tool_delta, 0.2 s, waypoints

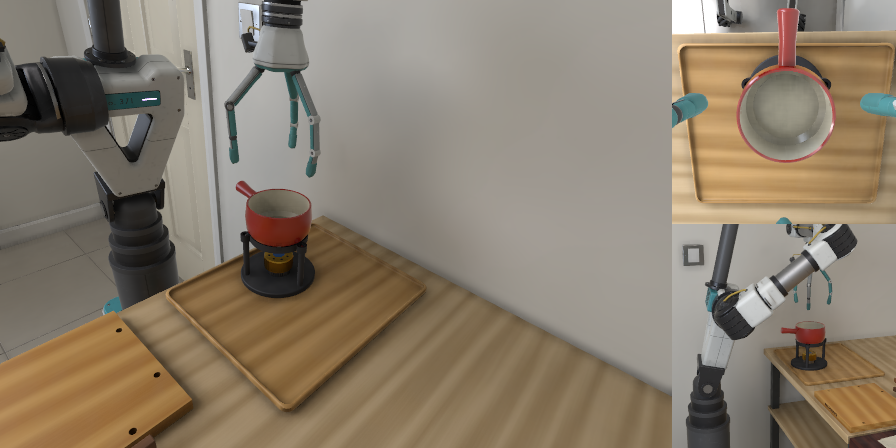R -76 252 640, 0 100 -1, 95 0 32, 136, tips 0 -74 199, 64 38 199, -65 37 200. Camera 518, 5 51 86, 100 -9 0

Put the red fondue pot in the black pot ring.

done
